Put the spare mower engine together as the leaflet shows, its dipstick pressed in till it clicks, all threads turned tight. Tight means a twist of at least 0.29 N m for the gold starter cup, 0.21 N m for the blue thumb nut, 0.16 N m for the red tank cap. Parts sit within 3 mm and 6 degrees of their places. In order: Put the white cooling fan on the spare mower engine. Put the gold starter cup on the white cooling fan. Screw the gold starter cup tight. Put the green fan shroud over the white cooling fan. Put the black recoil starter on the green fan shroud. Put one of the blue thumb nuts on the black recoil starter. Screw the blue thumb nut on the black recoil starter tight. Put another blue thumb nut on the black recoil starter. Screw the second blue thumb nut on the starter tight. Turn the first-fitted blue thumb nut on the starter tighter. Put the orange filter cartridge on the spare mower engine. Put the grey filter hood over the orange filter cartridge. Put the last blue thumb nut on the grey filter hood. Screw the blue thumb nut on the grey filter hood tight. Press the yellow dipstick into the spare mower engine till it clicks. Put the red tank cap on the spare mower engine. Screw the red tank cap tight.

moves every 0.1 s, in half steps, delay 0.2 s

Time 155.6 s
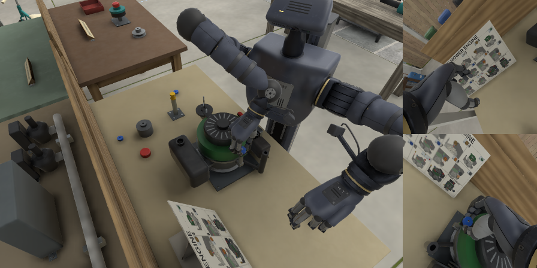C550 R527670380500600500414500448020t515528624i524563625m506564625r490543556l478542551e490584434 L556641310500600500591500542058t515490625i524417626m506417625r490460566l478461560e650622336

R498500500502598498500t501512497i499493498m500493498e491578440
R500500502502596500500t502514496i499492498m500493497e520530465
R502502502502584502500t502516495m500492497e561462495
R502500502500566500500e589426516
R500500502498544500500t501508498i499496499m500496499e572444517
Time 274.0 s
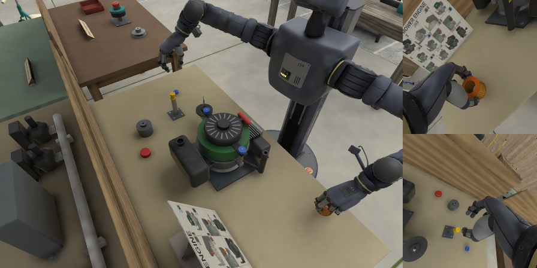C550 R464641465500600500405500469034t515522624i524571626m506571625r490540566l479539560e489621549 L599700341500600500596501527047t515486624i524423626m506424625r490460560l479460555e696652378

L500486500
L500494500r500499498l500499498
hold
hold
L488482514r500499499
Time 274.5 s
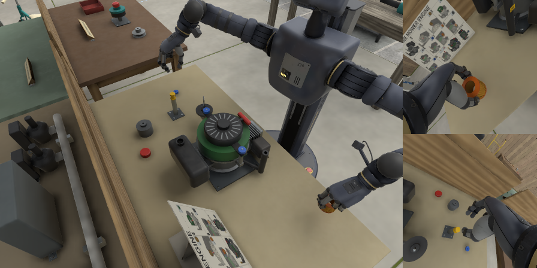C550 R464641465500600500405500469034t515522624i524571626m506571625r490540566l479539560e489621549 L599694342500600501596500527047t515486624i524423626m506424625r490458557l478459552e695652378

L473462532500502500500
L461446544498504500500
L451436553500504500500
L449432557500504500500
L451432557500506500500
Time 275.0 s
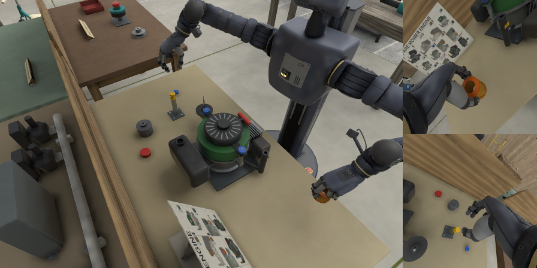C550 R464641465500600500405500470034t515522624i524571626m506571625r490540566l479539560e489621549 L592685349500600500597500525047t515486624i524423626m506424625r490457556l478458551e693650375

L451432557
L449430557502504500500
L449432557502506500500
L449436557
L446446560500504502500e439440474
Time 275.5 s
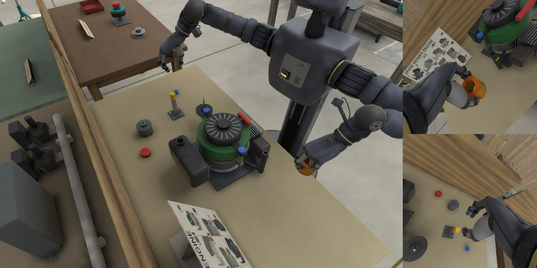C550 R464641465500600500405500470034t515522624i524571626m506571625r490540566l479539560e489621549 L578666365500600500598500521047t515486624i524423626m506424625r490457556l478458551e680639364

L443456564500506502500e434432482
L443464566
L439476569500504500500
L436488571500506500500
L434494575
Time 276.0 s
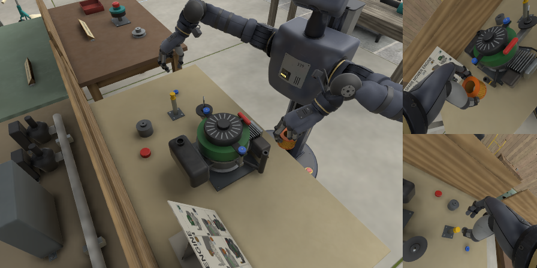C550 R464641465500600500405500470034t515522624i524571626m506571625r490540566l479539560e489621549 L562653382500600500598500517047t515486624i524423626m506424625r490457556l478458551e662622357

L433498577502504502500e406444507
L433500577502506502500e406446516
L434500575
L434500575500504500500
L431498576500504502500
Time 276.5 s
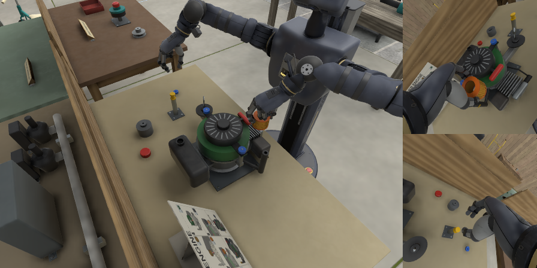C550 R464641465500600500405500470034t515522624i524571626m506571625r490540566l479539560e489621549 L543652403500600500599500513047t515486624i524423626m506424625r490457556l478458551e636607357

L431500576502504502500e407470540
L433500577500506502500e412472547
L433498577e413478551
L434498575500504500500e415486553
L434500575502504500500e420492556
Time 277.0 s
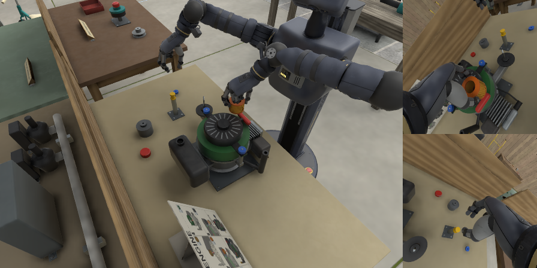C550 R464641465500600500405500470034t515522624i524571626m506571625r490540566l479539560e489621549 L523652424499600500600501508047t515486624i524423626m506424625r490457556l478458551e608597367

R500500500 L434502575502504502500e424496559
L436506575500506502500e427502563
L436514575e431508564
L439524569502504502500e435516563
L449536557502504502500e444528546
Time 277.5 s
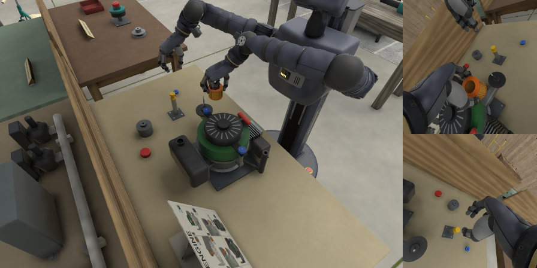C550 R464641465500600500405500470034t515522624i524571626m506571625r490540566l479539560e489621549 L504653444500600500600500504047t515486624i524423626m506424625r490457556l478458551e585595383

L463544541e447550526
L480552521500502502500e457566501
L493558507e470572485
L500558500e475578482
L502556500e480576483
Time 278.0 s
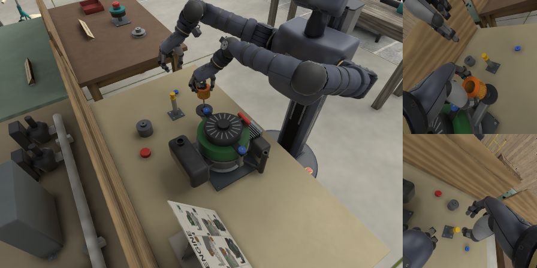C550 R464641465500600500405500470034t515522624i524571626m506571625r490540566l479539560e489621549 L494665456499600500600501501047t515486624i524423626m506424625r490457556l478458551e570606393

L500546500e486566488
L500536500e489554492
L500522498e495532495
L502510498
hold
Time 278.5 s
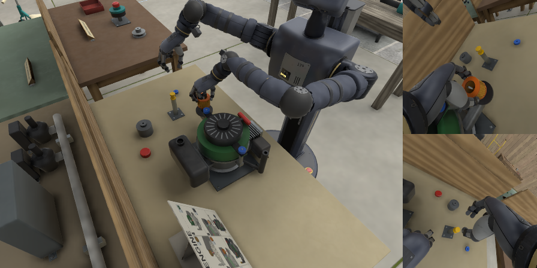C550 R464641465500600500405500469034t515522624i524571626m506571625r490540566l479539560e489621549 L493678456498600500600502501047t515486624i524423626m506424625r490457556l478458551e565625389

L500500500
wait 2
L500510498
L500518498
L500522498
L500520498
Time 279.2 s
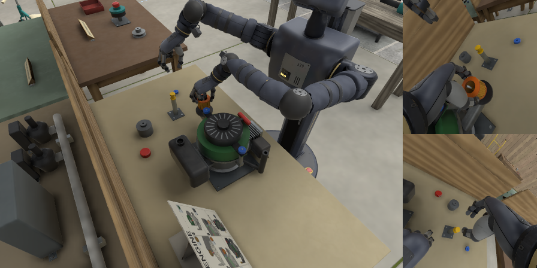C550 R464641465500600500405500470034t515522624i524571626m506571625r490540566l479539560e489621549 L493679456498600500600502501047t515486624i524423626m506424625r490457556l478458551e565627389

L500518500
L500514500e496520501
L500508500e498518498
Lt499488499
hold
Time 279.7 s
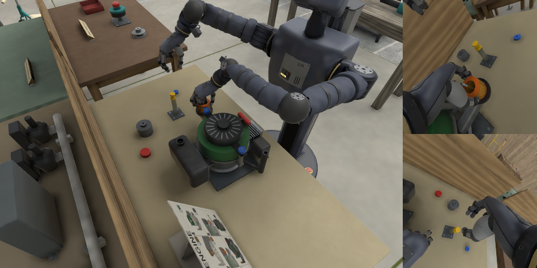C550 R464641465500600500405500469034t515522624i524571626m506571625r490540566l479539560e489621549 L493685456498600500600502501047t515486624i524423626m506424625r490457556l478458551e564631388

hold
L500502500t501494499i500503499m500503499
L500500500t501500500i500499500m500501500
Lt501501500i500498500m500498500
Lt500502500i500497500m500497500
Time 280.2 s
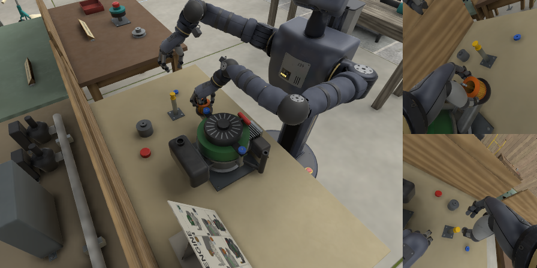C550 R464641465500600500405500469034t515522624i524571626m506571625r490540566l479539560e489621549 L493685456498600500600502501047t514486624i524424625m506424625r490457556l478458551e564632388

Lt500503500i500496500m500496500
Lt500507500i500493500m500492500r500501502l500501501
Lt500504500r500503503l500500503
R494506497t500493500i500507499m500507500 L502492500t500502500m500496500r500502506l500501504
R477524490500498500500t500485500i500516499m500515500 L502476500r500501504
